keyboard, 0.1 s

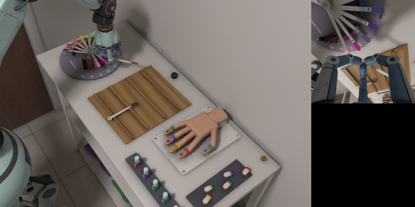R -179 938 1011, 0 100 0, 95 0 -31, 10, tips 0 -12 133, 11 6 133, -12 7 133. Base. Camera 1829, 0 77 64, 100 0 0

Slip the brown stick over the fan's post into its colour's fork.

> a13 w13 e10 x10
